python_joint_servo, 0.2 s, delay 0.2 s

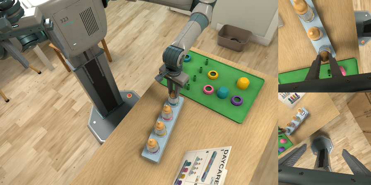R joints 135 49 -84 128 -42 101 -64, 339 -217 544, 0 0 -100, -50 -87 0, 128. L joints 75 39 -87 113 77 -89 -8, 542 170 140, 0 0 -100, -99 -14 0, 27. Torso joints 854. Base. Camera 946 -227 998, -51 26 -82, 63 76 -14
right.servo_j([2.350, 0.853, -1.469, 2.233, -0.734, 1.755, -1.126])
right.gripper.move(0.128)
left.servo_j([1.317, 0.684, -1.511, 1.974, 1.346, -1.550, -0.142])
left.gripper.move(0.027)
torso.move(0.854)
base.move(0.000, 0.000, 0.000)

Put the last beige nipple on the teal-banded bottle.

left.servo_j([1.316, 0.684, -1.512, 1.973, 1.345, -1.549, -0.143])
left.gripper.move(0.042)
